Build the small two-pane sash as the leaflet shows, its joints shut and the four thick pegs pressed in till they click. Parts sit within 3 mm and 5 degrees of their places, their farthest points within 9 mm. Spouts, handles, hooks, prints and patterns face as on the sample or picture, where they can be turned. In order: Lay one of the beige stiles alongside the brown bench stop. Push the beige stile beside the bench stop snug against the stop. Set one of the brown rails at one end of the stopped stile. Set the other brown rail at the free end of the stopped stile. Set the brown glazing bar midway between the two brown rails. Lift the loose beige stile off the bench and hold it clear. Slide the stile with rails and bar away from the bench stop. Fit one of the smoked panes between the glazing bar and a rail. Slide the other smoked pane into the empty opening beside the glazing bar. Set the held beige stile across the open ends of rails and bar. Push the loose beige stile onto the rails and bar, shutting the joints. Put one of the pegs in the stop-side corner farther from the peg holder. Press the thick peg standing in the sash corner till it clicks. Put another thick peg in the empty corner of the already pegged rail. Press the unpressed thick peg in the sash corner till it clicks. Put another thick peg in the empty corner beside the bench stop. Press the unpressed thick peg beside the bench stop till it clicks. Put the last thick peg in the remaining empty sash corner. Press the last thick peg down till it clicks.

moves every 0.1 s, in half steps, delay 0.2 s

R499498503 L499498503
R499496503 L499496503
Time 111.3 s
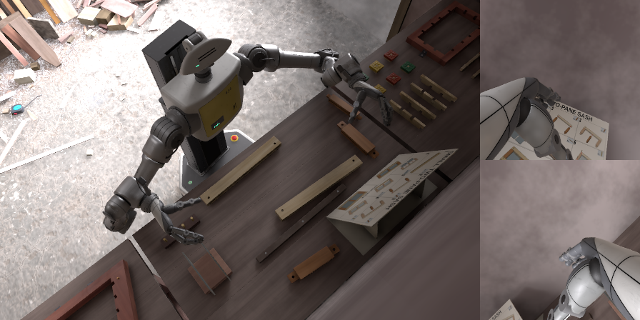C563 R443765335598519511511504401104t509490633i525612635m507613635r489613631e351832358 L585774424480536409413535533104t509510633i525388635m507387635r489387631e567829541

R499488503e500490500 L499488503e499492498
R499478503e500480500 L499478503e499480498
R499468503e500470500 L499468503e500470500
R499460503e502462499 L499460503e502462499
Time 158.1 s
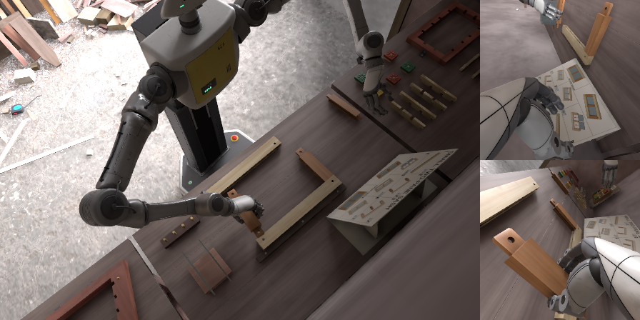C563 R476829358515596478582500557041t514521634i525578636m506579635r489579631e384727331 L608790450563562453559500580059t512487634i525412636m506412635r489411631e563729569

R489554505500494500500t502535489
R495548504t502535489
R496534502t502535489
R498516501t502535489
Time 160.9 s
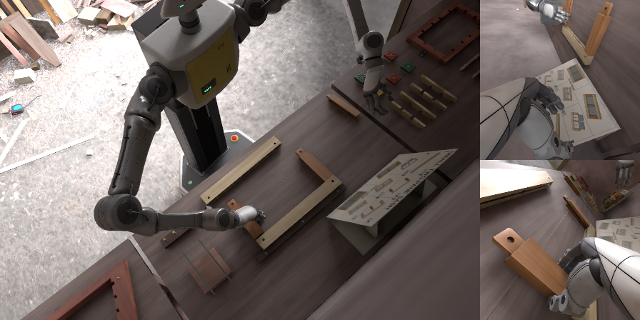C563 R479843353514597482577501564041t514521634i525578636m507578635r489579631e392735330 L608790450563562453559500580059t512487634i525412636m506412635r489411631e563729569

R508496488t503535489
Rt503535489
Rt503535489
Rt503535489r499496500
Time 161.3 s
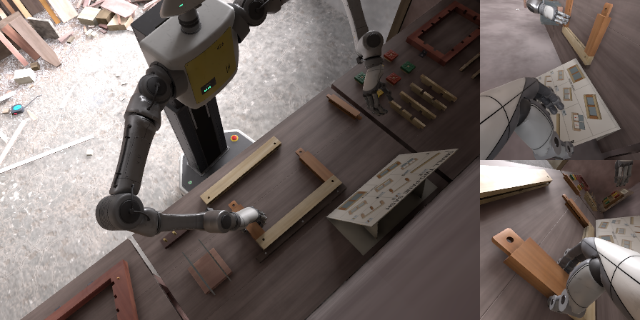C563 R480843352514597482577501564041t514522634i526578636m507579635r490579631e393735330 L607790451563562453559500580059t512487634i525412636m506412635r489411631e563729569

R507496490t503535489m499490497r499495499
R504496494t503535489
R502498495t503535489
R499498498500500500500t503535489
Rt503535489
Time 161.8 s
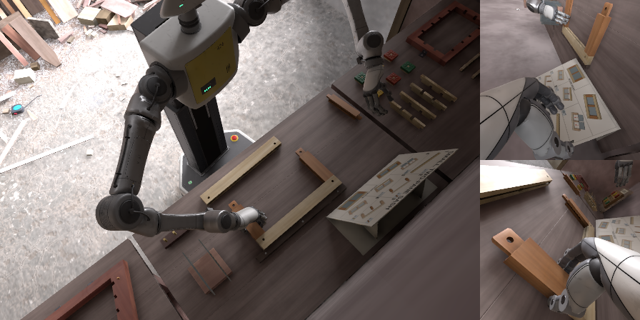C563 R480843352514597482577501564041t514522634i526578636m507579635r489579631e393735330 L607790450563562453559500580059t512487634i525412636m506412635r489411631e563729569

R499496498t503535489
Rt503535489r500496499
Rt503535489
Rt503535489
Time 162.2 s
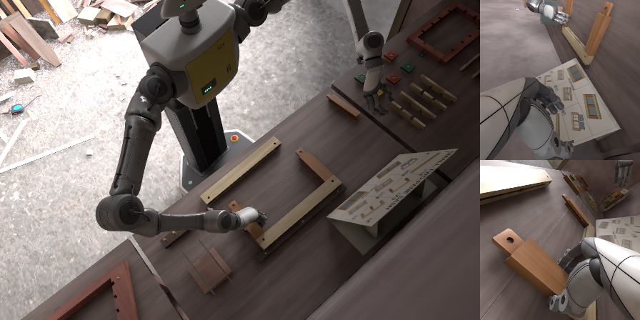C563 R479843352513598483577501564041t514522634i525578636m507579635r489579631e393734330 L608790450563562453559500580059t512487634i525412636m506412635r489411631e563729569

R499498498t501518496i499490498m500495499r500498500
Rt500499500i500499500m500499500r500499500
Ri500501500m500501500r500501500
R499498498
Rt500501500i500501500m500501500r500502500
Rt500500499i500501500m500501500
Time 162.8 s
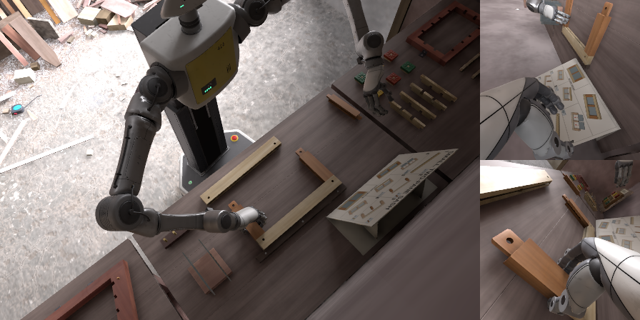C563 R479843352514598483577501564044t513519634i525579636m507579635r489580631e393735330 L608790450563562453559500580059t512487634i525412636m506412635r489411631e563729569

Rt499496500i500505500m500505500r500505500
Rt499493500i499508500m500509500r500508500
hold
Rt500497500m500504500
Rm499500500r500501500
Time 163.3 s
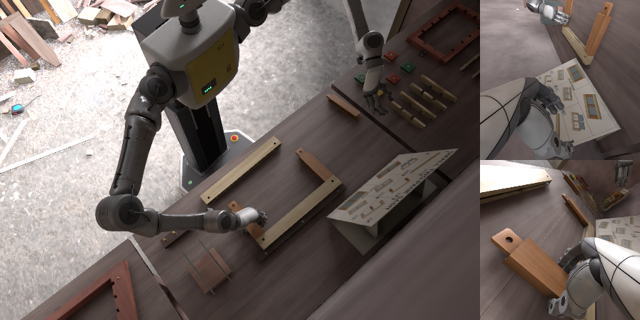C563 R480843352514597482577501564053t513516634i525585636m507585635r489585631e393734330 L608790450563562453559500580059t512487634i525412636m506412635r489411631e563729569

Rt500501500m500499500
R498492501 L494502505t500497500i500503500m500503500r500503500
R498478501i500500499 L491508513t500494500m500502500
R499456498 L482520528500502500500t500499500i500501500r500501500
R499432498499500498500 L472536545500506500500t500497500i500503500m500503500r500503500
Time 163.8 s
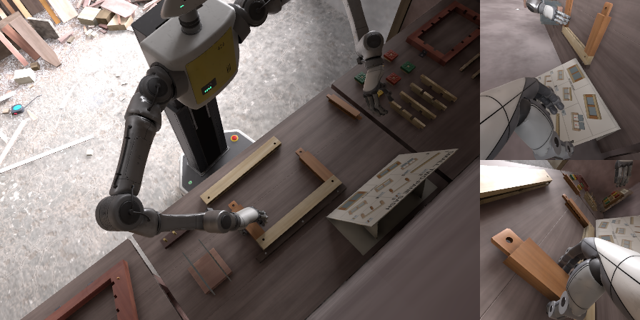C563 R479843352514597482577501564059t512513634i525588636m507588635r489589631e393734330 L607791450563562453559500580058t513486634i525412636m506412635r489412631e563729569

R501418487493498494500 L464548560501508502500t500498500i500502500m500501500r500504500
R501416469486498489500 L457558570501508502500t501488499i500507499m500503499
R503418448481498482500 L454562573501508502500t500500501i500501500m500502500r500501500
R505424432477496478500 L452562574501508502500t500499500i500501500m500501500r500501500
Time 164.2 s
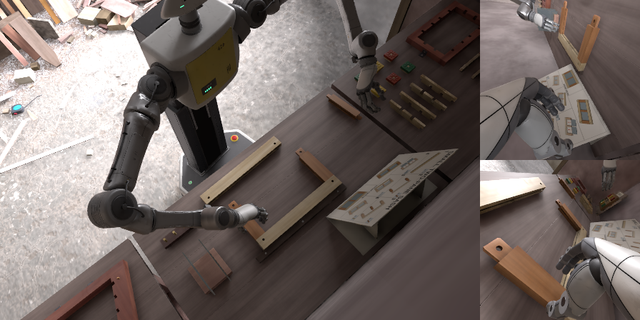C563 R480831350516597480577501564059t512513634i525588635m507588635r489589631e391723330 L602797458561562451562500578051t513482634i525416636m506415635r489416631e558733576

R505426423471496476500 L451562572501508502500t499503500m500502500
R506428421471496474500 L451564572503508501500i500501500m500502500
R507426422470496472500 L455562571503508501500
R507428422470496472500 L460558566501508502500
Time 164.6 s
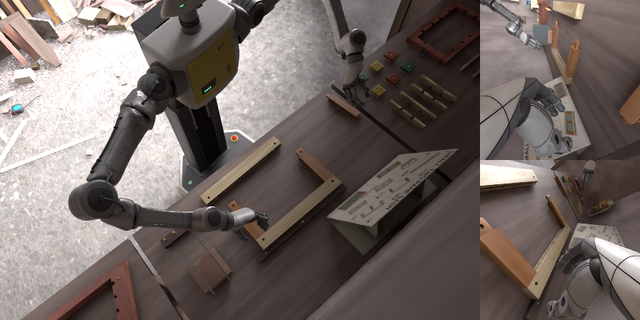C563 R482814337530589466575500566059t512513634i525588635m507588635r489589631e379717333 L593810473557563448567501574046t514479634i525418635m506417635r489418631e547741587

R507432427471496474500 L467556554
R507438433474496477500 L477556537502504499500
R506450445478498481500 L489550518502502499500
R502466462485500487500 L495538504
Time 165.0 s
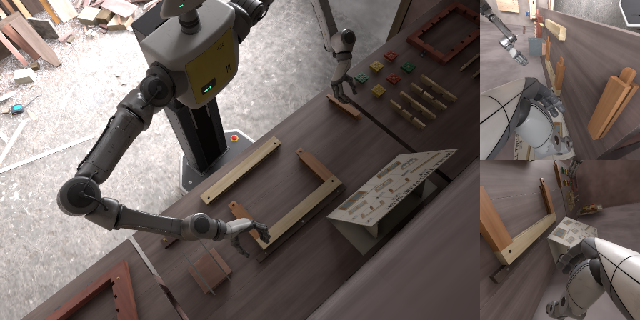C563 R484799320547573450573500568059t512513634i525588635m507588635r489589631e367722338 L584823487554564445571501571045t514480634i525419635m506419635r489418631e537746594

R502482479491500491500 L498524501
R499492492 L496510502
hold
R498498501 L498498501
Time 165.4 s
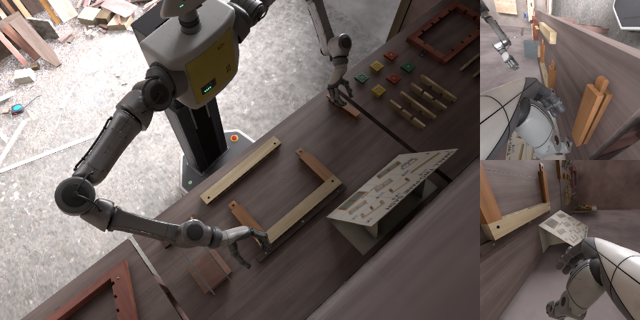C563 R486791311554562443572500569059t512513634i525588635m507588635r489589631e363727339 L583832489554564445571500570045t514480634i525419635m506419635r489418631e535752594

hold
L501506502
L503516501
L502528499
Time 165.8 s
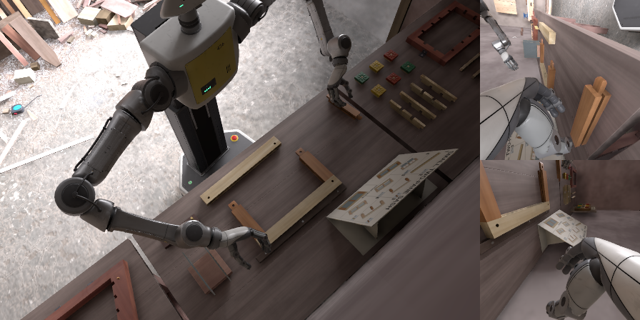C563 R486790311554562443572500569059t512513634i525588635m507588635r489589631e362728340 L583832489554564445571500570045t514480634i525419635m506419635r489418631e535753594

L500538500
L498540501
L498536501
L498524501
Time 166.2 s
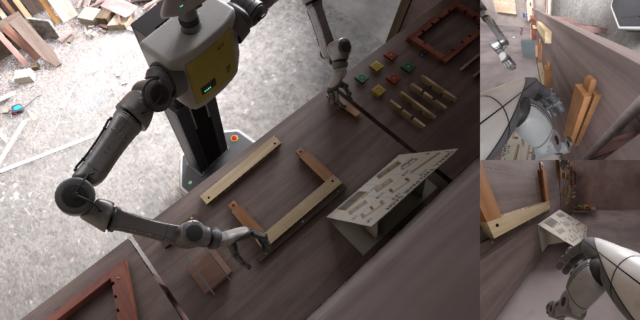C563 R486790311554562443572500569059t512513634i525588635m507588635r489589631e362728340 L584838489554564445571500570045t514480634i525419635m506419635r489418631e535757592

hold
hold
Lt500499500i500502500m500501500r500502500
L499498503t501496500i500505500m500505500r500505500
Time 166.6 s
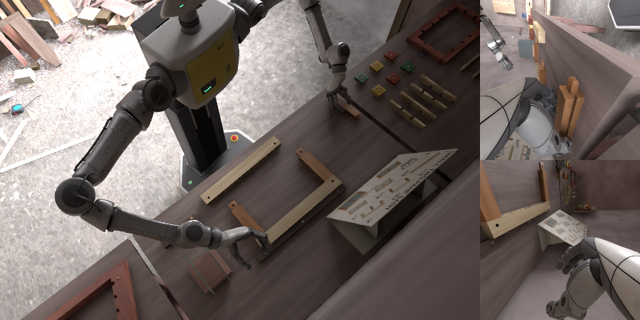C563 R486790311554562443572500569059t512513634i525588635m507588635r489589631e362728340 L583843488554564445571500570045t514480634i525419635m506419635r489418631e534762591

Lr500505500
Lt501496500i500505500m500505500r500505500
Lt500497500i500505500m500505500r500505500
Lt500497500i500505500m500505500r500505500
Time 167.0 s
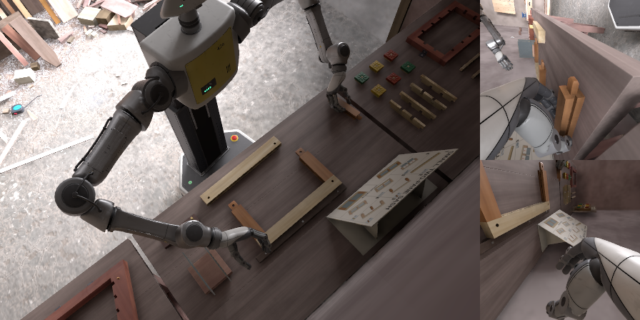C563 R486790311554562443572500569059t512513634i525588635m507588635r489589631e362728340 L583843489554564445571500570038t514477634i525423635m506423635r489422631e534762591

Lt500497500i500505500m500505500r500505500
Lt500497500i500505500m500505500r500505500
Lt501497500i500505500m500505500r500505500
Lt500495499i500503499m500501499r500505500
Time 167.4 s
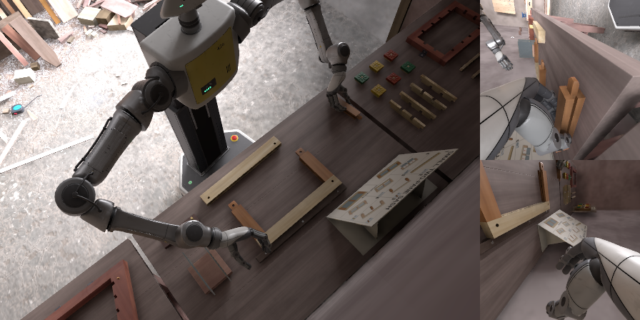C563 R486790311554562443572500569059t512513634i525588635m507588635r489589631e362728340 L583843489554564445571500570029t515474634i525428635m506428635r489428631e534762591

Lt502482495i499509497m500503498
Lt503469490i498515495m500507497
Lt503467488i498518493m500509496
Lt503468489i498519493m500511496r500501500
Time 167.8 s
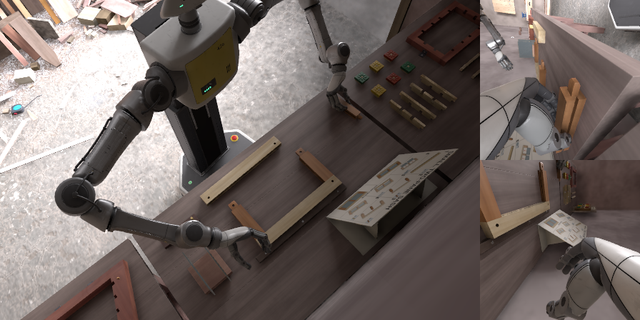C563 R486790311554562443572500569059t512513634i525588635m507588635r489589631e362728340 L583843489554564445571500570026t515473634i525431635m506430635r489434631e534762591

Lt503469489i498520493r500502500
Lt503469489m499512496
Lt503469488
Lt503469488
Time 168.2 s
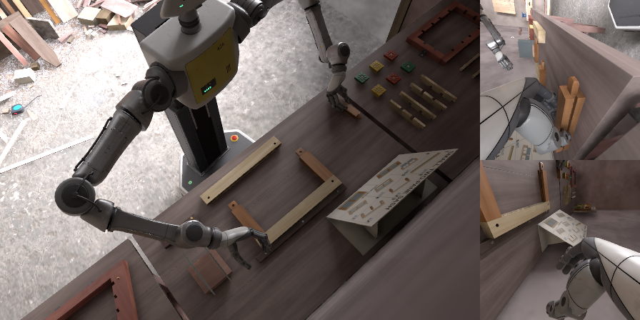C563 R486790311554562443572500569059t512513634i525588635m507588635r489589631e362728340 L583843489554564445571500570024t515471634i525431635m507430635r489435631e534762591

Lt503468489
Lt503469489
L501500502t503469489
Lt503469489
Lt503469489
Lt503469489
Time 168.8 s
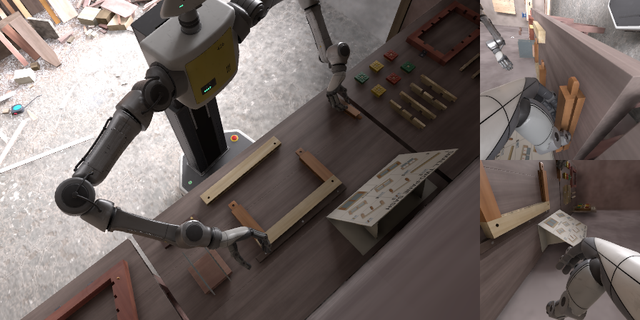C563 R486790311554562443572500569059t512513634i525588635m507588635r489589631e362728340 L584843489554564445571500570024t515471634i525431635m506430635r489436631e534762591

Lt503469489
L500492500t503469489
L498480501t503469489
L497460499t503469488
L495438498t503469488
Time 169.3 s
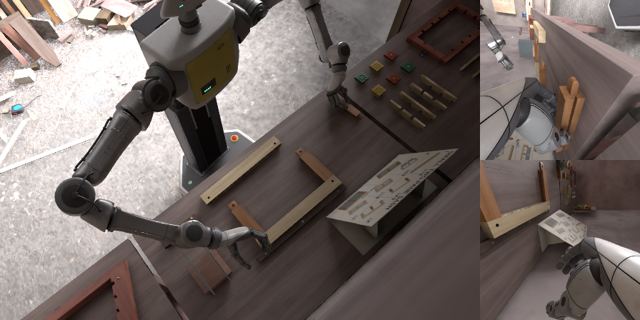C563 R486790311554562443572500569059t512513634i525588635m507588635r489589631e362728340 L584842489554564445571500570024t515471634i525431635m506430635r489436631e535761591

L489434490t503469488
L478446475t503469488
L462468456t503469488
L447484436500502500500t503469488
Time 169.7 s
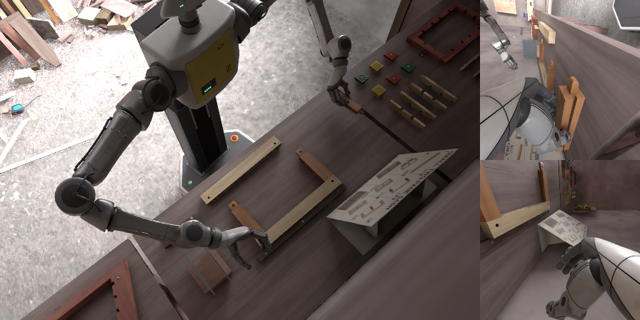C563 R486790311554562443572500569059t512513634i525588635m507588635r489589631e362728340 L582831487554564446571500570024t515470634i525431636m506430636r489436631e536753593

L436494421t503469488
L431496415t502469488
L428498414498504501500t502469489
L426498415t502469489
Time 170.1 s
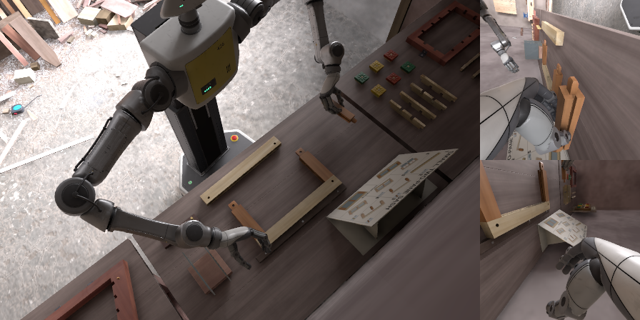C563 R486790311554562443572500569059t512513634i525588635m507588635r489589631e362728340 L571828473554565446571500570024t515470634i525430636m506430636r489436631e540753590

L428498414500504500500t502469489
L429496416t502469488
L428496414500504500500t502469488
L428498414t502469488m500512495
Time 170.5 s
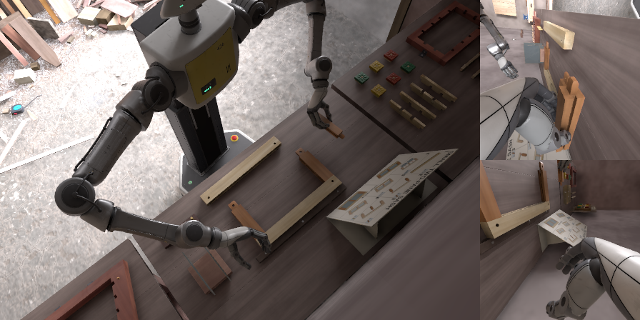C563 R486790311554562443572500569059t512513634i525588635m507588635r489589631e362728340 L557828455553564445573499569024t515470634i525431636m506430636r489436631e548760580

L428498414499504503500t502469489
L429498416499504503500t502469489
L429498416t502469489e528546397
L428498414500504500500t502469489e523548391
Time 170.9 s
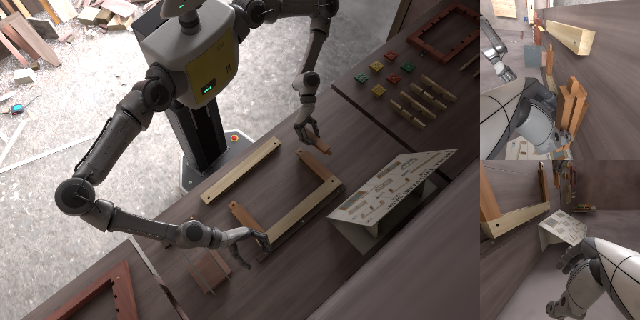C563 R486790311554562443572500569059t512513634i525588635m507588635r489589631e362728340 L542828436552564443574500567024t515470634i525431636m507430636r489436631e557769563

R499498503 L428496414t502469488e513550389
L429498416t502469488e503550389
L429496416500502500500t502469488
L429498416500504500500t502469489
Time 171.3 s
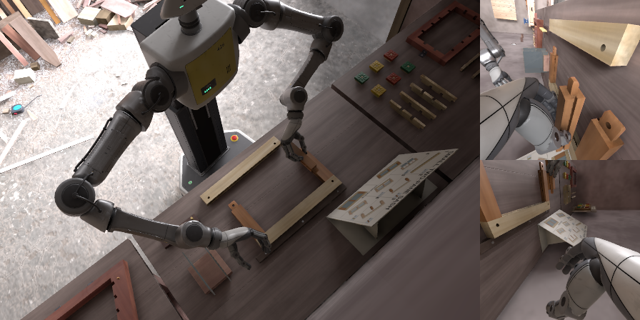C563 R486790311554562443572500569059t512513634i525588635m507588635r489589631e362728340 L528828418551564442575500566024t515470634i525431636m507430636r489436631e561779541

L430498418t502469489
L435500424t502469489
L445508437499502503500t502469489
L460522455t502469489
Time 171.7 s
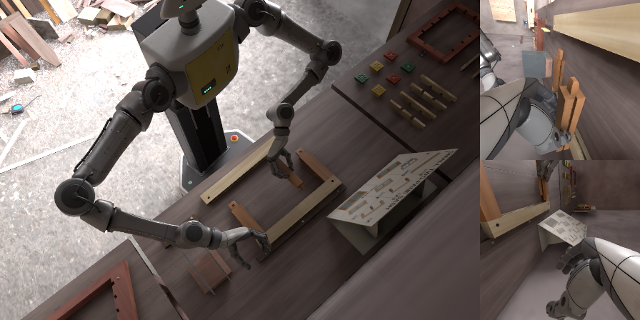C563 R485790311554562443572500569059t512513634i525588635m507588635r489589631e362728340 L514829400550564442576499565024t515470634i525431636m507430636r489436631e559789517

L478538475498502501500t502469489
L490550493t502469489
L498550501t502469489
L499542503t502469489
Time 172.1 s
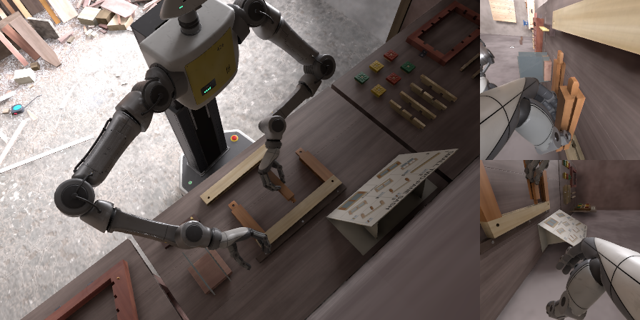C563 R485790311554562443572500569059t512513634i525588635m507588635r489589631e362728340 L506834391549564441577500564024t515470634i525431636m507430635r489436631e552796506

L499526503t502469489e494506501
L499510503t503469489e501498497
Lt503469489e503496497
Lt503469489
